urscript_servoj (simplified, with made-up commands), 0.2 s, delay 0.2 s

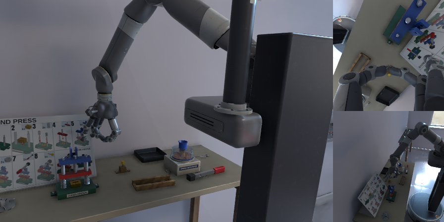R joints -40 48 -6 97 -3 41 -14, 524 331 195, 0 0 -100, 84 54 0, 6, tips 0 -17 157, 30 100 174, 0 13 159, -30 105 172. Torso joints 979. Base. Camera -539 572 558, 88 -44 -20, -43 -90 5
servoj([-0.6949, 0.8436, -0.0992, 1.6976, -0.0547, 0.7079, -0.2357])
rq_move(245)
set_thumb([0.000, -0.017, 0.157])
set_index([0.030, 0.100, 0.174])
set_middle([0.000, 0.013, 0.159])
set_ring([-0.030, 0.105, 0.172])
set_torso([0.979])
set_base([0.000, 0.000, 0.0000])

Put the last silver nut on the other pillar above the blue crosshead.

servoj([-0.8389, 0.9092, -0.1352, 1.5820, -0.0233, 0.7722, -0.0205])
rq_move(255)
set_thumb([0.000, -0.015, 0.156])
set_middle([0.000, 0.009, 0.158])
set_ring([-0.030, 0.111, 0.168])
set_base([0.000, 0.000, 0.0003])
